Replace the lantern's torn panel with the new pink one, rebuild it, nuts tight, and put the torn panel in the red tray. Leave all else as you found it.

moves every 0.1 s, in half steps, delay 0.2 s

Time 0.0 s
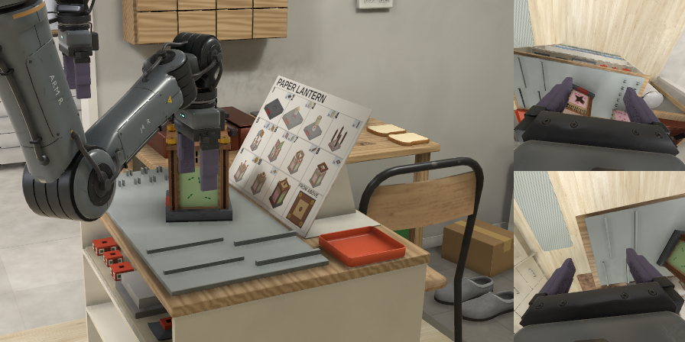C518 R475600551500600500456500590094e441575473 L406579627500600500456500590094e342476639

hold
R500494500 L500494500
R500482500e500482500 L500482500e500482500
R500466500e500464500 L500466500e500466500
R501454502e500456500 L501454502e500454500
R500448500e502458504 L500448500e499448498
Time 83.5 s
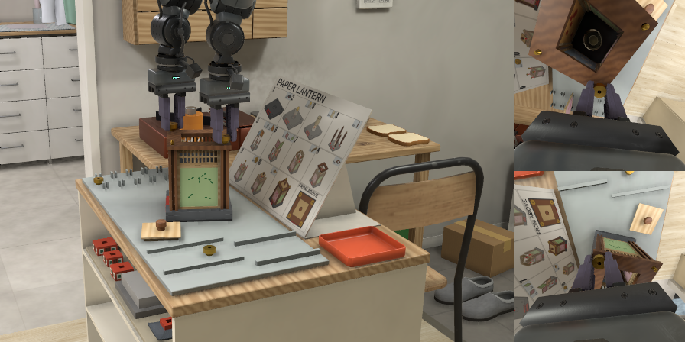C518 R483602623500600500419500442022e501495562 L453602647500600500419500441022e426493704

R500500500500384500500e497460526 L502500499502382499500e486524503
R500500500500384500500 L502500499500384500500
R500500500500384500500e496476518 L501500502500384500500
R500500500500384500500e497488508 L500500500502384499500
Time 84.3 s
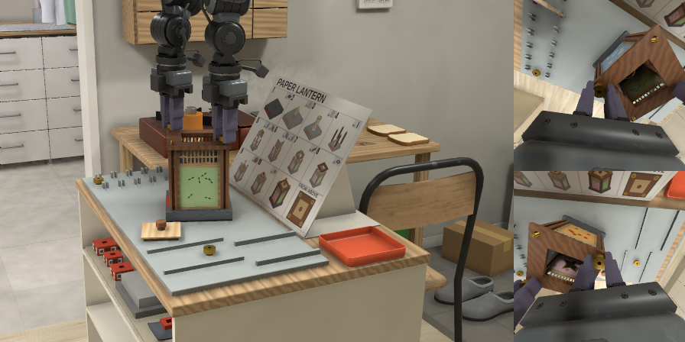C518 R483602623500600500574500432022e500483570 L453602647500600500574500432022e419504705

R501500502500384500500e500498500 L501502502500384500500e500502500
R500500500500384500500e502500499 L500502500500384500500e502498499
R500500500500384500500e500498500 L499502498500384500500
R500500500500382500500e500500500 L500502500500382500500e502498499
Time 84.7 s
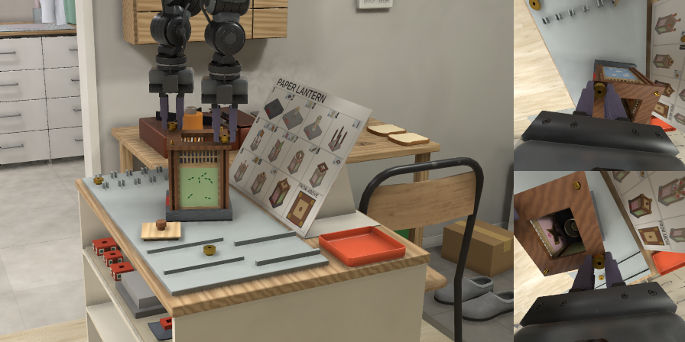C518 R483602623500600500599500515022e500483570 L453602647500600500599500515022e418506706

R500500500500384500500e500498500 L498502501500384500500e502498499
R500500500500386500500 L500502500500386500500e500500500
R500500500500402500500 L499502498500402500500e503496501
R500500500500424500500 L500502500500424500500
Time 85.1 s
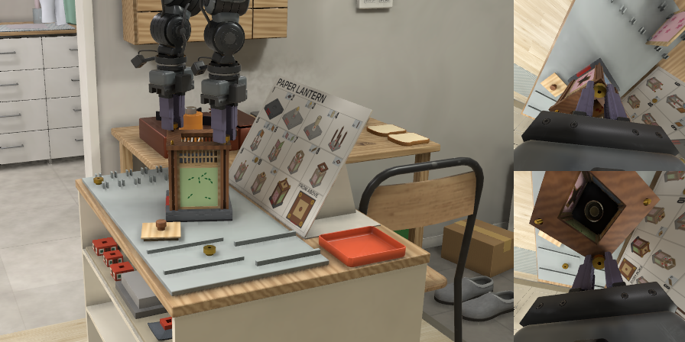C518 R483602623500600500541500591022e500481571 L453602647500600500541500591022e418506705

R500500500500456500500 L500502500500456500500
hold
R500500500
hold
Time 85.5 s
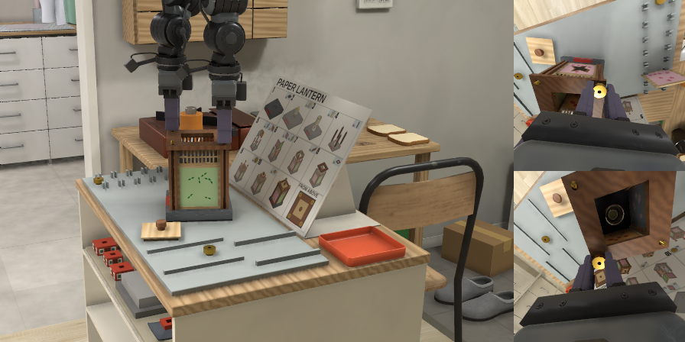C518 R483602623500600500496500600022e499478574 L453602647500600500496500600022e418506705

L498500501500500500500
R500492500500496500500 L498492501500498500500
R501482497500494500500 L498484501500496500500
R504472491500502500500 L494474505500496500500e504472509
R510468479498514501500 L485474514e502460517
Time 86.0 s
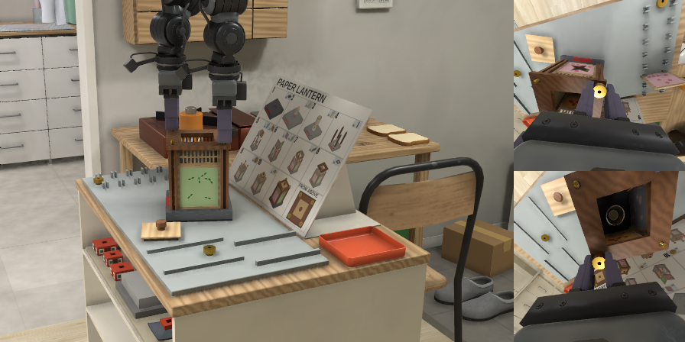C518 R483601623500600500493500600022e499476574 L452601647500600500494500600022e417506706

R519476462498542501500 L472492530500514500500e481472525
R526490445501572502500e533520419 L461520538500530500500e462492530
R528504435501590502500e534542402 L456542542500540500500e452508529
R530516436500598500500e524544414 L454556543500544500500e444520526
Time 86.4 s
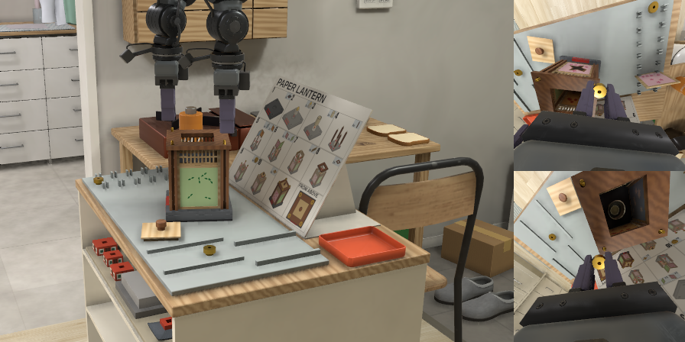C518 R486595617500600500516500599022e504475563 L448598652500600500500500600022e414500711

R521536456499600498500 L454562546500546500500
R511556477500600500500 L454562546500546500500
R504572491500602500500 L454562547500546500500
R503580496500602500500 L455562545500546500500
